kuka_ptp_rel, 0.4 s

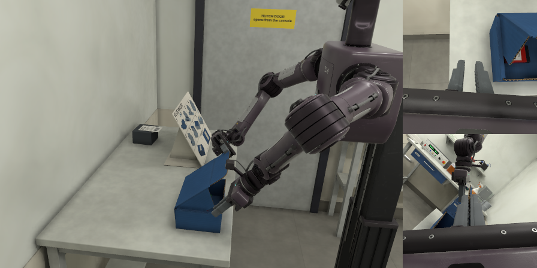R joints 53 46 -111 72 50 75 33, 422 -93 210, -18 97 17, 64 -1 77, 2. L joints 93 55 -142 127 -7 -55 116, 438 193 139, 66 -4 -75, -11 -99 -4, 16. Torso joints 893. Base. Camera 412 1073 742, 9 -93 -37, -99 -11 3

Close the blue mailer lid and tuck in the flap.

R: PTP_REL {A1 -0.25, A2 -0.28, A3 0.12, A4 -0.40, A5 0.00, A6 0.07, A7 -0.05}
R: GRIP(0.2)
L: PTP_REL {A1 -3.26, A2 -1.23, A3 18.47, A4 -11.28, A5 -22.65, A6 20.58, A7 -19.21}
L: GRIP(0.0)
SET_torso({t1 1.9})
